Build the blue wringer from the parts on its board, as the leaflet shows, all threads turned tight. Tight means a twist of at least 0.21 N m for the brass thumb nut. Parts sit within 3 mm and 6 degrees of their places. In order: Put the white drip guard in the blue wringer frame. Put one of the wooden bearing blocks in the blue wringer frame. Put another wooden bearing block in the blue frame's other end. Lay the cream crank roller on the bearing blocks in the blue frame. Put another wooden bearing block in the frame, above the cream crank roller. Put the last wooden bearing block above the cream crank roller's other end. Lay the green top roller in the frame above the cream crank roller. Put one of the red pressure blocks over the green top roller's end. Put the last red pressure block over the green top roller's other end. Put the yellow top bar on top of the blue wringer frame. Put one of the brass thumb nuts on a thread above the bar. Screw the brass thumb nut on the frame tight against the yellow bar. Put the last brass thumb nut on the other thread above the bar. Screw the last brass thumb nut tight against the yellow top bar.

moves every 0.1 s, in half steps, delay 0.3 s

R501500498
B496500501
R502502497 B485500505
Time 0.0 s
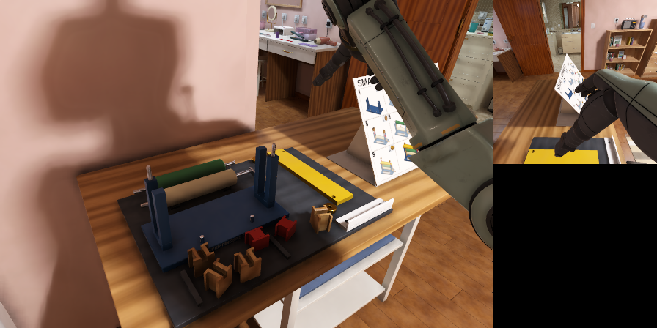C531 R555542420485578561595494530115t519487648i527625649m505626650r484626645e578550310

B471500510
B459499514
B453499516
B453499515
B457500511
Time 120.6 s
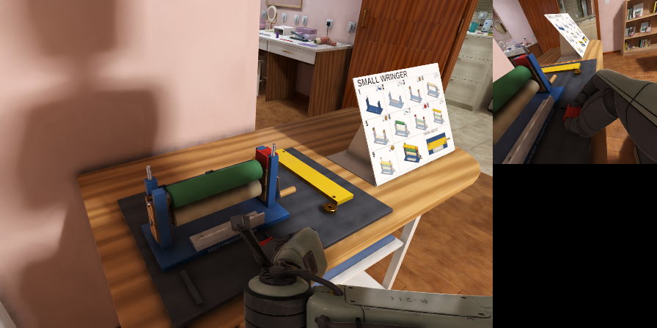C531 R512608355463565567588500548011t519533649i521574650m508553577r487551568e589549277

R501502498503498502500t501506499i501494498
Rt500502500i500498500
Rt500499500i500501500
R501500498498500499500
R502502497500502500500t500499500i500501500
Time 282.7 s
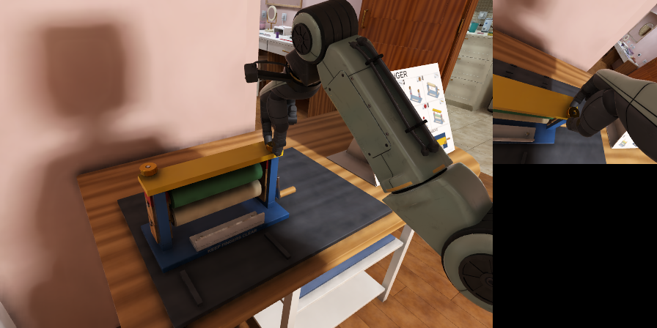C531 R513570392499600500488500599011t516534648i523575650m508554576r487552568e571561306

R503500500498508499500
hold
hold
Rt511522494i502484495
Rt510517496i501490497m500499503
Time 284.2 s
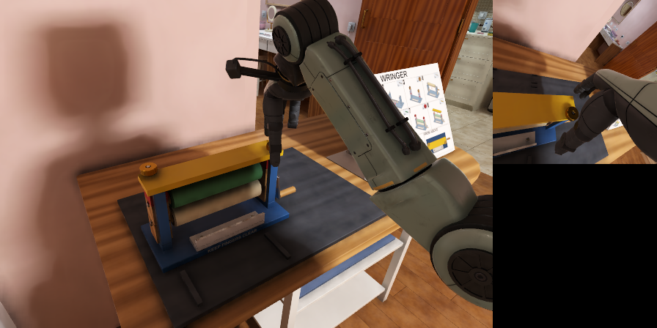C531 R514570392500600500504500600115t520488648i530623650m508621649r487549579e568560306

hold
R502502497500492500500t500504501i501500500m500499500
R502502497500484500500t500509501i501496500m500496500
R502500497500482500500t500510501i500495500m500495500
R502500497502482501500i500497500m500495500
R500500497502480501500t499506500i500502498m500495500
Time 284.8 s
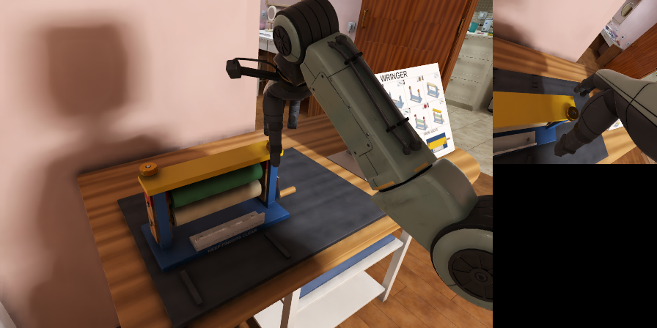C531 R514571392500600500500500600115t520489648i530623650m508625650r487549580e569561306

R500500497500480500500t499507500i501504498m500495500
R502500497500482500500t500507500i501505498m500495500
R502502497500482500500t500507500i501505497m500495500
R502502497500480500500t500506500i500506498m500495500
R502500497500480500500t500506500i500508498m500495500
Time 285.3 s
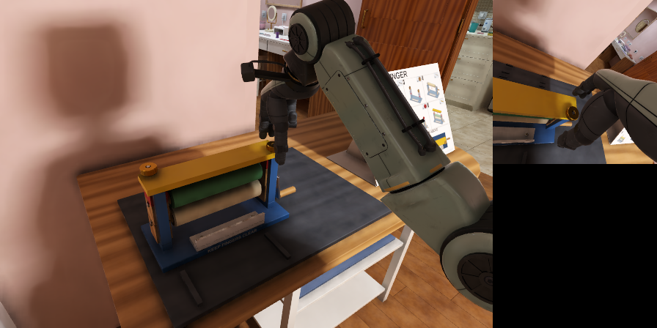C531 R514570392500600500482500598094t519502648i530614652m508617650r487549580e572562306

R501500498500482500500t500505500m500495500
R501500498500482500500t500505500m500495500
R501500498500482500500t500504500m500495500
R502500497499482502500t500504500m500495500
R502500497500482503500t500503500m500495500
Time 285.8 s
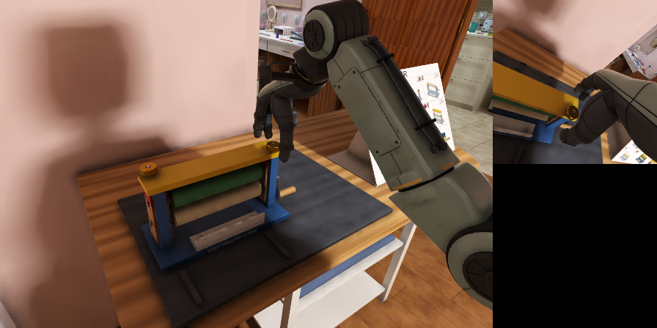C531 R514571392500600500466500594087t519510648i531623650m508610650r487549580e573562306

R502500497502482501500t500503500m500495500
R501502498500482500500t500503500m500495500
R500502497500480500500m500495500
R500500497500480500500m500495500
R502500497500482500500t500502500m500495500
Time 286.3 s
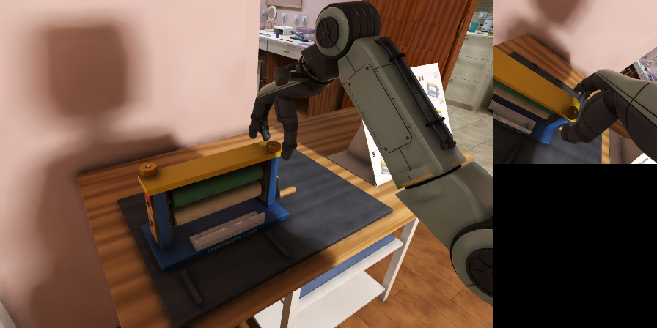C531 R514570392500600500448500586078t519515648i531623650m508602650r487549580e576562307

R502500497500482500500m500495500
R502500497500482500500t500502500m500495500
R501500498500482500500m500495500
R501502498500482500500t500502500m500495500
R502502497500486500500m500495500
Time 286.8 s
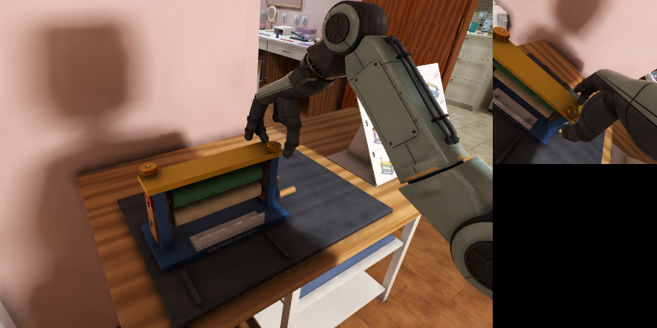C531 R514570392500600500435500576072t520518648i531623650m508595650r487549580e576562309

R502500497499492502500t500502500m500495500
R502500497499498502500m500495500
R501500498500502500500m500495500
R501502498500506500500t500502500m500495500
R501502498500506500500m500495500
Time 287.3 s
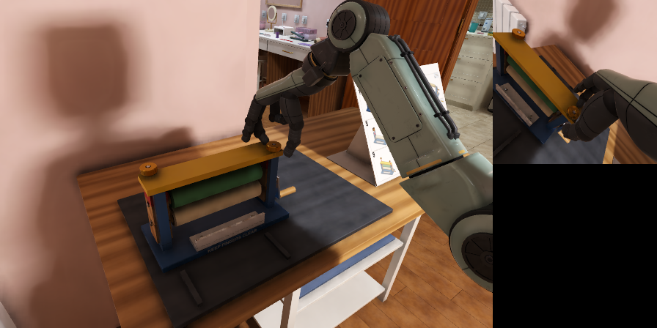C531 R514570392500600500425500566065t520520648i531623650m508587650r487549580e577561311

R502500497500508500500m500495500
R502500497500512500500t500502500m500495500
R501500498500520500500m500495500
R500500497500530500500t500502500m500495500
R500502497500536500500t500502500m500500499
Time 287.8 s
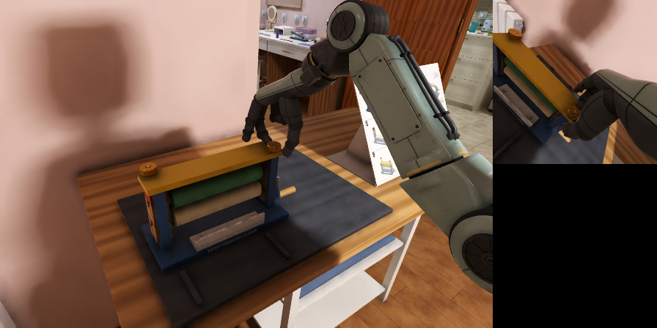C531 R514570392500600500429500570060t520522648i531623650m508579650r487549580e577562310

R502502497501536498500m500501499
R502500497503534500500t500502500
R500500497502534501500t500502500
R500500497500536500500
R500500497500536500500t500502500
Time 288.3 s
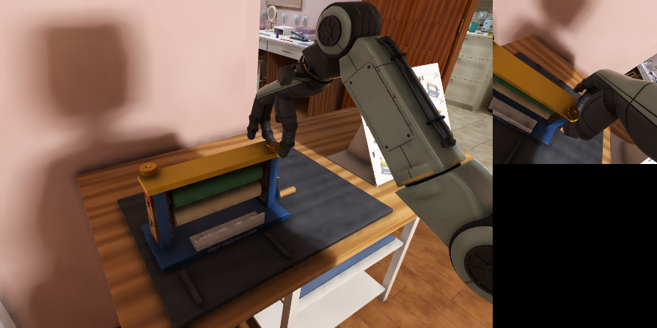C531 R514571392500600500450500587057t520525648i531623650m508578650r487549580e575562307

R501500498501534498500
R501500498501534498500
R501500498500536500500t500502500
R501500498500534500500
R500500497500520500500
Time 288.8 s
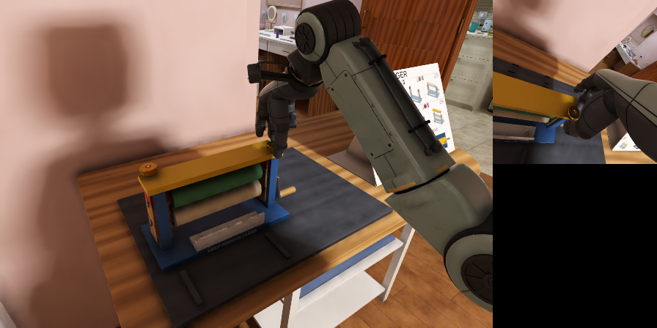C531 R513570392500600500485500599054t520527648i531623650m508578650r487549580e571561305

Rt500501500
Rt500501500
Rm500500501
Rt500501500m500500501
Ri500497501m500498500r500500499
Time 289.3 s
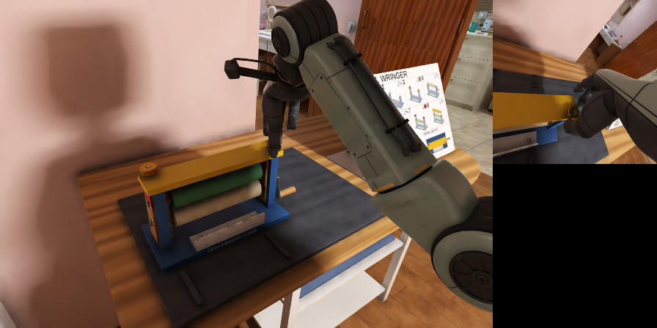C531 R513570392499600500504500600052t520529649i531623650m508578650r487549580e568560306

Rt501513497i500491502m500492497r500500497
Rt502525493i499485504m499487494r500500496
Rt503530489i499483503m499484492
Rt502526491r500500496
Rt502526491i500492500m500482493
Rt501525491i500497499m500481492r500500497
Rt501526490i500497499r500500497
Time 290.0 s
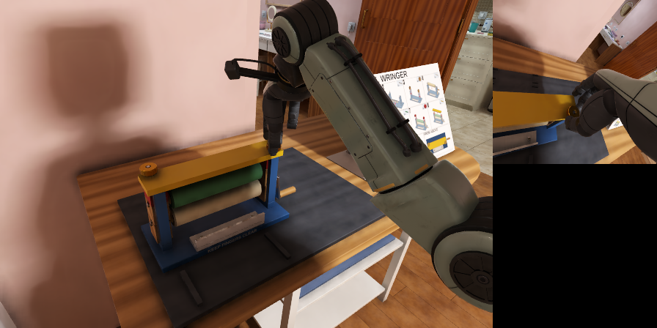C531 R513571392500600500504500600037t521537647i530610653m507577649r487549576e568561306

R500500500t501527490m499480492r500501497
hold
Rr500501497
R500500500500496500500
R500500500500482500500
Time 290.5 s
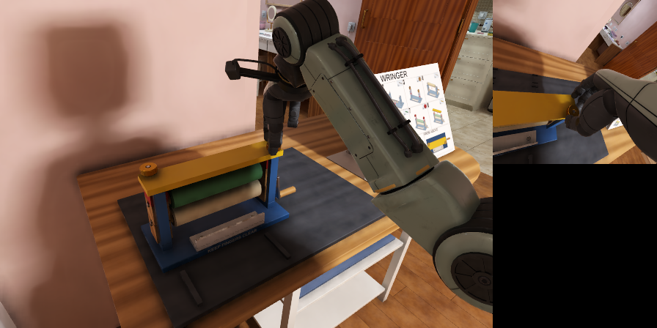C531 R513570391500600500504500600033t522538647i530604652m508577650r487549571e568561306

R500500500500470500500t500526490m499479491r499501498
R500500500500464500500
R500500500500464500500
R500500500499464502500t496526490r500501500
R500500500499464502500
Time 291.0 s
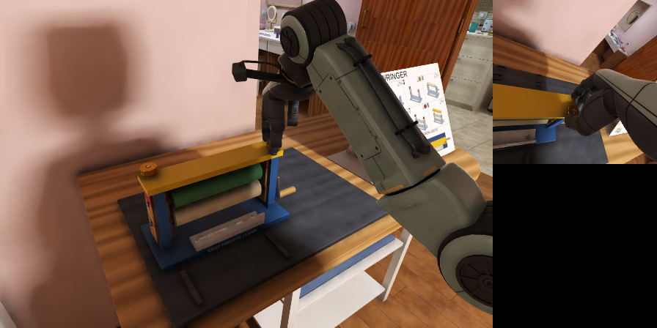C531 R514570391500600501489499599032t524538647i530603652m508577650r486551568e571562305

R498500499500464500500
R498500499500464500500t491525490i501500500
R498500499499462502500
R497500498499462502500
R494500498499462502500t491525490i501497500m499483492
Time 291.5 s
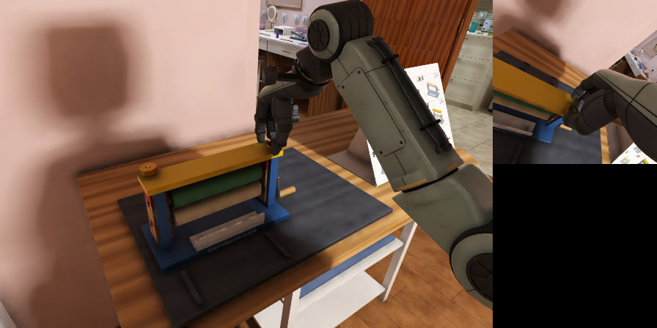C531 R514570391500600501460500592031t528539647i530603652m508575650r486552568e574562306

R492500497499462502500
R493498495499462502500
R495500497500466500500t489525490
R491500496500476500500t496526490i500495500m501482492
R487500494499488502500t504527490i499493500m501484493
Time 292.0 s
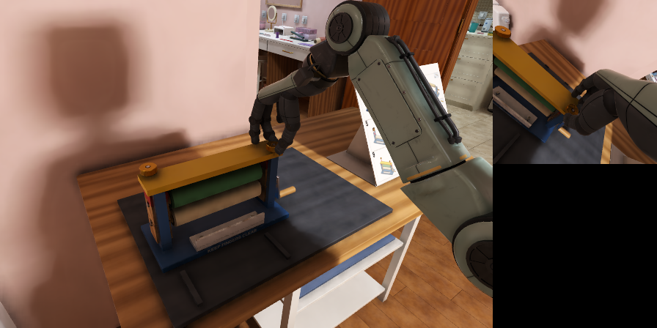C531 R515570392500600500430500572030t524539647i531605652m506572649r486552568e577562310

Ri499492499m501485493
R490500490500498500500t510526490m500485493
R488500489500502500500
R486500488500504500500t508531488i499494498m499479492
R485500490500506500500
